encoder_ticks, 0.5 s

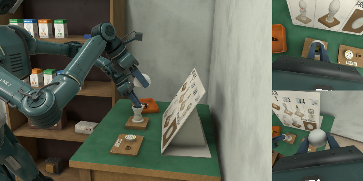R joints 65 40 -39 105 -127 95 32, 572 -217 308, 61 11 -78, 18 -98 0, 56. L joints 78 35 -93 88 -124 52 45, 612 123 108, 55 -20 -81, -34 -94 0, 16. Torso joints 412. Base. Camera 418 -1124 544, 14 95 -28, 99 -15 0
2786,2506,1600,3240,601,3130,2417,56,2935,2450,994,3053,634,2641,2559,16,412,0,0,2048

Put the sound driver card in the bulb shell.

2786,2506,1600,3240,601,3130,2416,46,2928,2447,993,3049,626,2636,2562,0,412,0,0,2048
